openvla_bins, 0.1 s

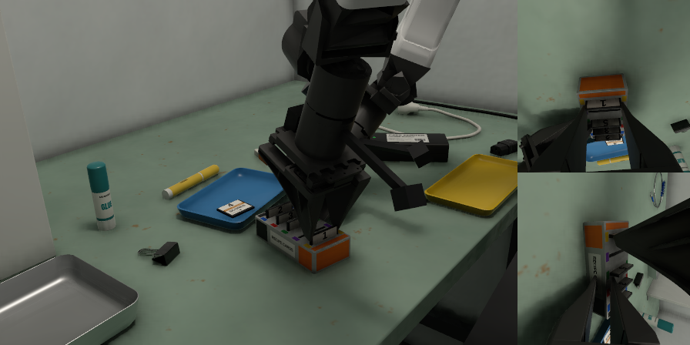R 76 55 695, -58 76 -28, -58 -63 -51, 18. L 77 63 630, -17 75 64, -81 26 -53, 42. Camera 354, -5 -92 -39

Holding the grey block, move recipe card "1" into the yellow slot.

128 128 128 128 128 128 60 128 128 128 128 128 128 108
